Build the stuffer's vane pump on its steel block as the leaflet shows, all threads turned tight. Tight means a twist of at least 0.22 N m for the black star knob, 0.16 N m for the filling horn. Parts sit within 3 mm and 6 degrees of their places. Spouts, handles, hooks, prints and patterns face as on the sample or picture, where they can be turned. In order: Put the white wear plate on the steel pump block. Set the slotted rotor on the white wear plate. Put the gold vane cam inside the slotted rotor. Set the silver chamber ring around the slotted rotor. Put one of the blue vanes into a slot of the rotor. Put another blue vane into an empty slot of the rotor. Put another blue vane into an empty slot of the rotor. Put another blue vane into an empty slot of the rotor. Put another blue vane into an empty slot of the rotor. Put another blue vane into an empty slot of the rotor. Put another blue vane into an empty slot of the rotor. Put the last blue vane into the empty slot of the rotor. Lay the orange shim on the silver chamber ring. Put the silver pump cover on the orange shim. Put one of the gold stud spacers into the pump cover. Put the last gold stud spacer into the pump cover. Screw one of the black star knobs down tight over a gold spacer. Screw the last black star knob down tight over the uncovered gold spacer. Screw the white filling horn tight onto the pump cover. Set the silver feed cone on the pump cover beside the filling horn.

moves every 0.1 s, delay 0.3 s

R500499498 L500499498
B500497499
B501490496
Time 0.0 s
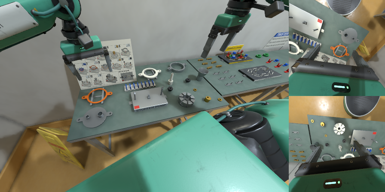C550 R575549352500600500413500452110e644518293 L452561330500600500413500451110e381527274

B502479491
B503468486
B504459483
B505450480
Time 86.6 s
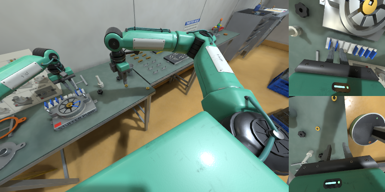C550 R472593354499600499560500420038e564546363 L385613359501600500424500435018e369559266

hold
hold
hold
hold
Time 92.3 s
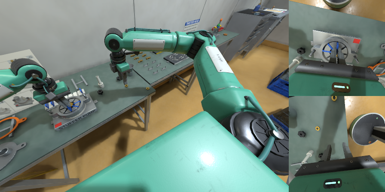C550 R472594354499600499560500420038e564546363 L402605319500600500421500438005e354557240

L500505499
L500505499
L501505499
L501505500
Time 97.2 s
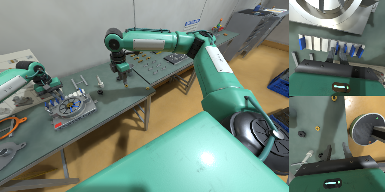C550 R472594354499600499560500420038e564546363 L367621347500600500421500438018e361564253

hold
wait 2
L501491499501501500500
L501481498501503500500
L503466496500506500500
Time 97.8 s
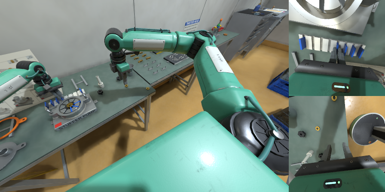C550 R472594354499600499560500420038e564546363 L367621347500600500421500438005e361564254

L507457493499509500500e499478500
L515458486500513500500
L522467477500517500500
L527480471500519500500
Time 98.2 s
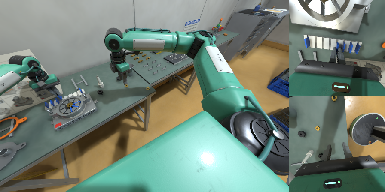C550 R472594354499600499560500420038e564546363 L368612346500600500418501443005e360561253

L530488469500519500500
L531492468499518500500
L532492468499518499500
L532492468499519499500
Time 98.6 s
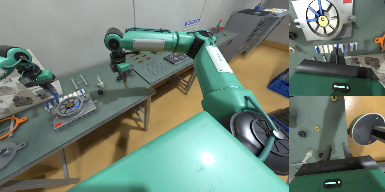C550 R472593354499600499560500420038e564546363 L377600337500600501406500465005e357554247

L531494469500519500500
L526501474500518500500
L520508480500516499500
L512514488499511499500
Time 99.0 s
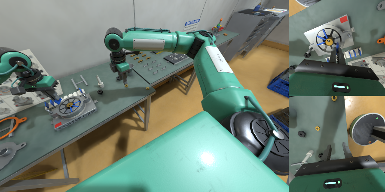C550 R472593354499600499560500420038e564546363 L390597324500600500400500491005e354554240

L505515495499507500500
L502510498
hold
L500499499501500500500
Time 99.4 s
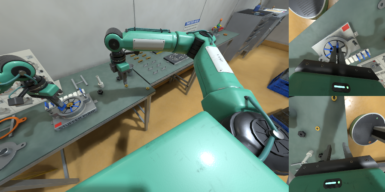C550 R472593354499600499560500420038e564546364 L397601317500600500401500510005e352556236

hold
hold
hold
hold
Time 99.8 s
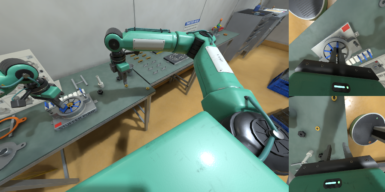C550 R472593354499600499560500420038e564546363 L397603317500600500401500512005e352557236

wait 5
L501500499499500501500
L501502499
L501503499500500501500
L501504499
L501504499
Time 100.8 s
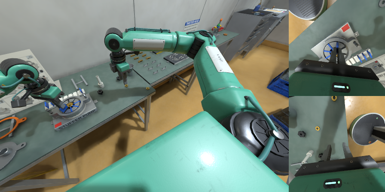C550 R472593354499600499560500420038e564546364 L397603317499600500401499512005e352557236

L501505499
L501505499
L501505499
L500505499
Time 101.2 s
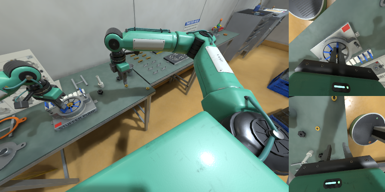C550 R472593354499600499560500420038e564546364 L397605317499600500401499512005e352558236

L500505499
L501505500
L501505500
L501505499
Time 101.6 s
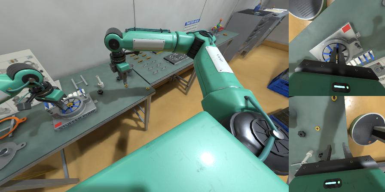C550 R472593354499600499560500420038e564546363 L397608317499600500401499512005e352559236

L501504499
L501502499
hold
hold
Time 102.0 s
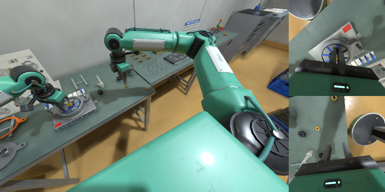C550 R472593354499600499560500420038e564546363 L397610317499600500401499512005e352560236

L501499499500500500510
L501499499500500500509
hold
hold
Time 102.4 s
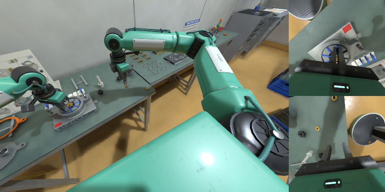C550 R472593354499600499560500420038e564546363 L397611317499600500401499512005e352560236

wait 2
L500492500e501493503
L500485503500499500500
L499481514500494500500
L497485526500488500504
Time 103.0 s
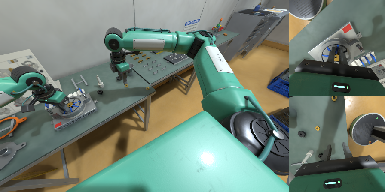C550 R472593354499600499560500420038e564546363 L397611317499600500401499512014e352560236

L496493536500484500500
L496501540501483500500
L496505540501482500500
L495505540501482500500
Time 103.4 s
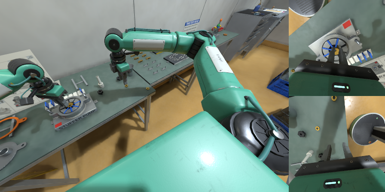C550 R472594354499600499560500420038e564546364 L396605323499600500400499504016e354557241

L495505540501482500500
L495506540501482500500
L495506540500482500500
L495507540500482500500
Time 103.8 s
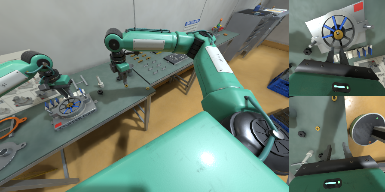C550 R472594354499600499560500420038e564546363 L394606340500600500402500479018e360558253

L496511534501483501500
L497516526501485501500
L498518515501488501500
L499516505501492500500
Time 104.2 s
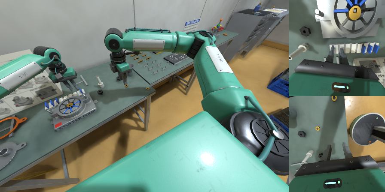C550 R472594354499600499560500420038e564546363 L391609357501600499411500454018e369559266

L500510500
hold
hold
hold
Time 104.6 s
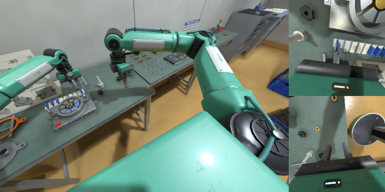C550 R472594354499600499560500420038e564546363 L390616364500600500421500439018e374562272

hold
hold
L500499498
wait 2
L500501499
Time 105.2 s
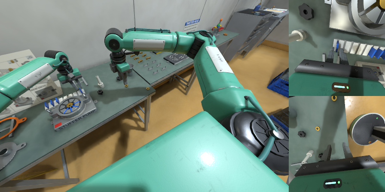C550 R472594354499600499560500420038e564546363 L390617364500600500421500439018e374562272

L500503499
L500506499
L500508499
L500508499
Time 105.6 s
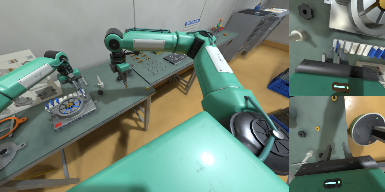C550 R472594354499600499560500420038e564546363 L390617364500600500421500439018e374562272

L500505499
hold
L501500499
L501499499500499500482
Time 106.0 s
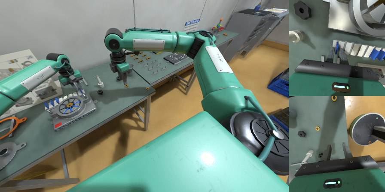C550 R472594354499600499560500420038e564546363 L390621364500600500421500439018e374564272

hold
hold
hold
hold
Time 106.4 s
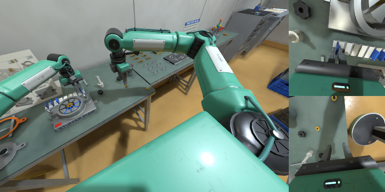C550 R472594354499600499560500420038e564546363 L390621364500600500421500438005e375564272

hold
L500491498
L500481497500498500500
L500468492500492500500
L500462486500487500500
L500467480500484500500
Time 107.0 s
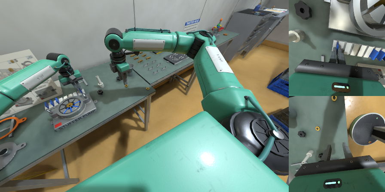C550 R472594354499600499560500420038e564546363 L390619364500600500422500438005e374564272

L501476477500482500500
L500482475500481500500
L500484475500481500500
L500485474500481500500
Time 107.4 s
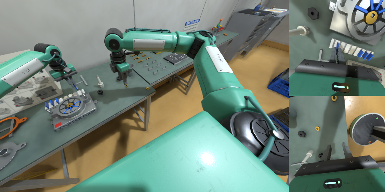C550 R472594354499600499560500420038e564546363 L390606358500600500435500424005e370558268

L501486474499481500500
L501486474499481499500
L501486475500481499500
L500486475500480500500
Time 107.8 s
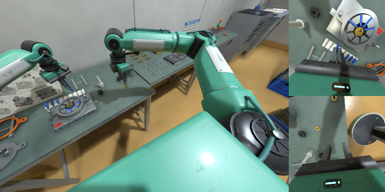C550 R472594354499600499560500420038e564546363 L390600348500600501458500409005e364555260

L500486475500480500500e491492484
L501485475500481500500
L501485475500481500500
L501487475499481500500
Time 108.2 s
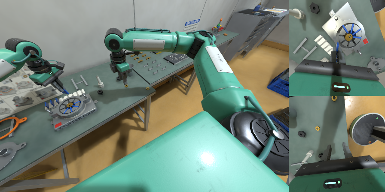C550 R472594354499600499560500420038e564546363 L390594338500600500485500401005e359554252

L500489476499481500500
L500493478500481500500
L501498481500482500500
L501506484500482500500
